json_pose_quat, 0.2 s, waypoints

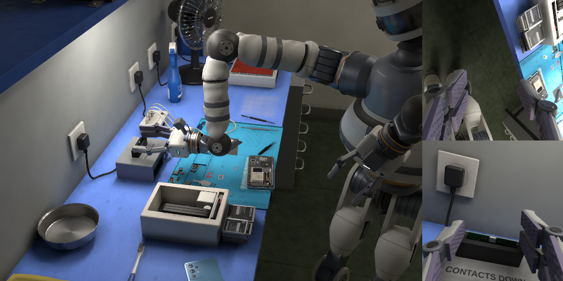R 390 -574 862, 49 -87 -6, -84 -50 21, 66. L 330 35 970, 5 -47 -88, 7 -88 47, 60. Camera 1120 366 1576, -63 -58 -52, -67 74 -1
{"right": {"position": [0.390, -0.574, 0.862], "rotation": [0.406, 0.666, -0.296, 0.552], "gripper": 0.066}, "left": {"position": [0.330, 0.035, 0.970], "rotation": [0.241, 0.969, 0.041, 0.017], "gripper": 0.060}}

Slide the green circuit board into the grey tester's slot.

{"right": {"position": [0.397, -0.575, 0.872], "rotation": [0.362, 0.726, -0.321, 0.489]}}
